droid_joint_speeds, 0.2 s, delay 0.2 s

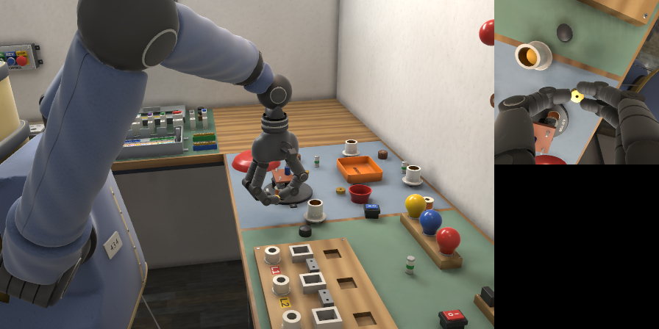R joints 150 19 -117 120 -57 47 -11, 542 4 49, -1 -1 -100, -92 -38 1, 10, tips 0 -20 158, 15 9 160, -15 17 161. Torso joints 247. Base. Camera 508 -975 571, -3 92 -40, 100 1 -4

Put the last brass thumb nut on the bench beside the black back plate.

[-0.07, -0.01, 0.00, 0.04, 0.02, -0.09, 0.04, 1.00, 0.000, 0.000, 0.000, 0.000, 0.000, 0.000, 0.000, 0.000, 0.000, 0.000, 0.000, 0.000, 0.00]
